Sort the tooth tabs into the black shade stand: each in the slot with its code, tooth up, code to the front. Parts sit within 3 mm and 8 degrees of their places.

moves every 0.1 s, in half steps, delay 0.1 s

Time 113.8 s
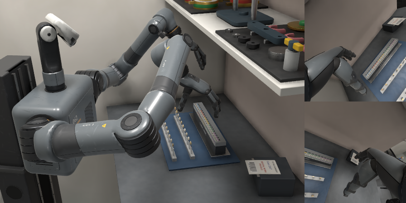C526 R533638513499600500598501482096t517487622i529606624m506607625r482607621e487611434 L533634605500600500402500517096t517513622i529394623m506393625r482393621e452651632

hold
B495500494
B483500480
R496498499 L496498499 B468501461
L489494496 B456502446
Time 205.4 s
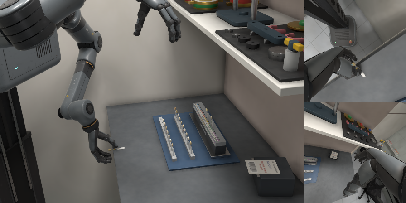C526 R500567491499600500591501458096t517487622i529606623m506607625r482607621e436540425 L453699552580557516556418511034t523464624i527413624m506412625r484412621e429608619

hold
L500504500
L500504500
L500504500
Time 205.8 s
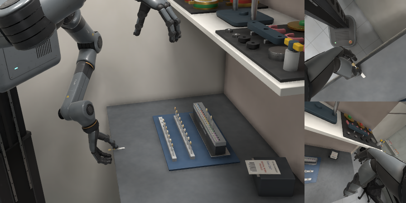C526 R500567491499600500591501458096t517487622i529606623m506607625r482607621e436540425 L453700552580557516556418511035t523464624i527413624m506412625r484412621e429608618

L500504500t500497498
L500500500t500498498
L500498500t500497498
Lt500494497
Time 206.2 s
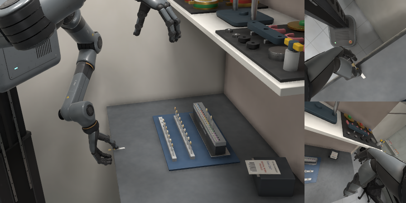C526 R500567491499600500591501458096t517487622i529606623m506607625r482607621e436540425 L453700552580557516556418511035t523464623i527413624m506412625r484412621e429609618

Lt501491496
Lt501489496
Lt502488496
Lt502489497
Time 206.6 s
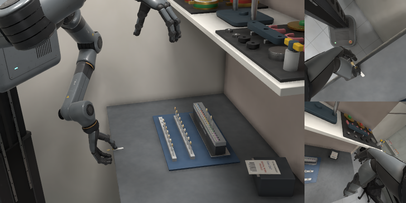C526 R500567491499600500591501458096t517487622i529606623m506607625r482607621e436540425 L453700552580557516556418511030t523459621i527413624m506412625r484412621e429608618

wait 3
L498504502
L498502502t500492497
L500500502t500492497
L500500500
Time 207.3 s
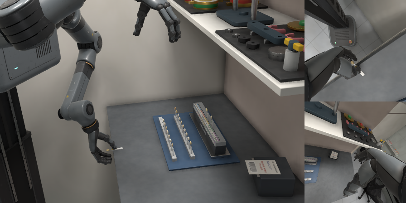C526 R500567491499600500591501458096t517487622i529606623m506607625r482607621e436540425 L453699552581557516556418511027t524456621i527413624m506412625r484412621e429608618

L498500500
Lt501494498
Lt502495498
hold
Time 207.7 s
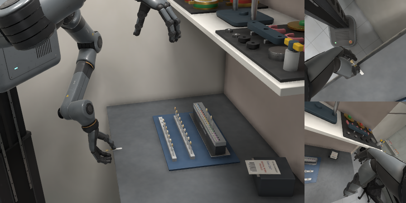C526 R500567491499600500591501458096t517487622i529606623m506607625r482607621e436540425 L452699552580557516556418511024t524454620i527413624m506412625r484412621e429608619

Lt502495498
hold
hold
Lt499495498
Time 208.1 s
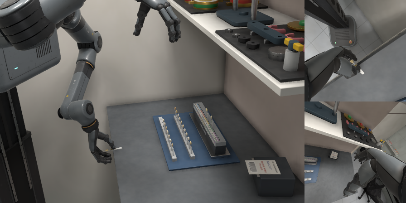C526 R500567491499600500591501458096t517487622i529606623m506607625r482607621e436540425 L452699552580557516556418511024t526453620i527413624m506412625r484412621e429608619

hold
Lt498495498
Lt498495498
L502502502499500504500
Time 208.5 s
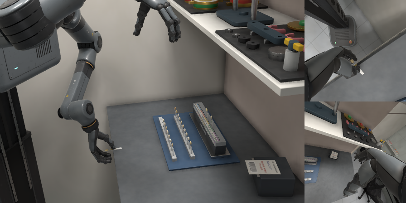C526 R500567491499600500591501458096t517487622i529606623m506607625r482607621e436540425 L452699552580557516556418511024t525453620i527413624m506412625r484412621e429608619

L502502502498500509500
L504504501496500513500t502496498
L504504501497500515500t504496498
L505504503497500515500t505496498
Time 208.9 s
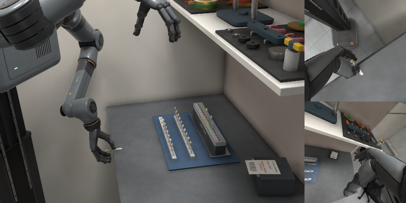C526 R500567491499600500591501458096t517487622i529606623m506607625r482607621e436540425 L453699552576563515562422513024t524453620i527413624m506412625r484412621e431607619

L505504503497500515500t505495498
L505502503497500515500t503495498
L503502504497500515500t499494498
L500504502496500511500t496494498
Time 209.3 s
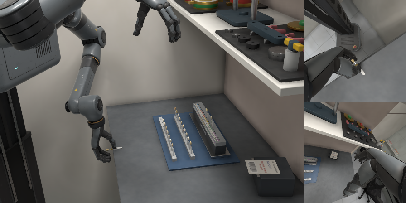C526 R500567491499600500591501458096t517487622i529606623m506607625r482607621e436540425 L453699552569571514569429514025t528454620i527413624m506412625r484412621e434604620

L500504500497500507500t493493497
L502504502499500504500t493493497
Lt495493497
Lt500494498
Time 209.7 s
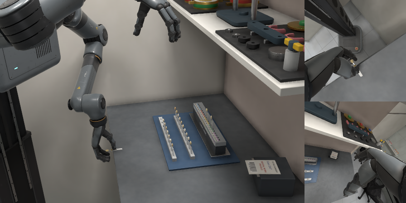C526 R500567491499600500591501458096t517487622i529606623m506607625r482607621e436540425 L453699552566574512572432515025t521454620i527413624m506412625r484412621e436602621

Lt506495498
L500506502t512496498
Lt511496498
Lt511496497
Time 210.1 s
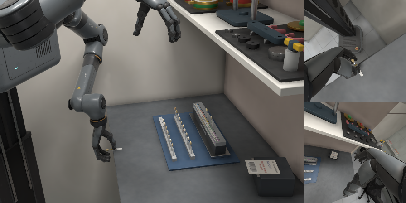C526 R500567491499600500591501458096t517487622i529606623m506607625r482607621e436540425 L453698552566574512572433515025t526454620i527413624m506412625r484412621e436602621

L500506502t505495498
Lt499495498
Lt490494498
hold
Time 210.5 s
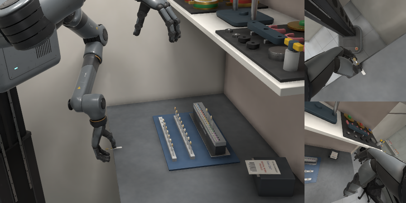C526 R500567491499600500591501458096t517487622i529606623m506607625r482607621e436540425 L453699552566574513572433515026t531455620i527413624m506412625r484412621e436602621

L500506502500500498500
L500506502501500494500
L498506502502500491500
L498508502504500489500
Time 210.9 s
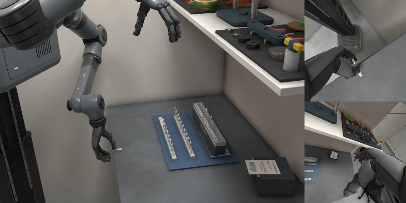C526 R500567491499600500591501458096t517487622i529606623m506607625r482607621e436540425 L453699552569572513570430515025t523454620i527413624m506412625r484412621e435603621

L498508502504500487500
L496508503504500487500
L499506504502500491500
L499506504503500493500
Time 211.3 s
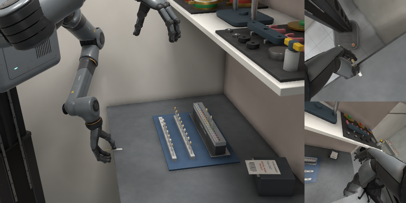C526 R500567491499600500591501458096t517487622i529606623m506607625r482607621e436540425 L453699552575565514563424513025t522454620i527413624m506412625r484412621e432605620

hold
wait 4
L498504500
hold
L496504499
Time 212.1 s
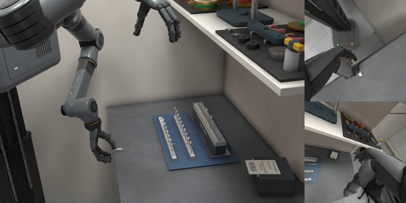C526 R500567491499600500591501458096t517487622i529606623m506607625r482607621e436540425 L453699552577563515561422512025t522454620i527413624m506412625r484412621e431606620

L496504499
hold
L498504500
hold
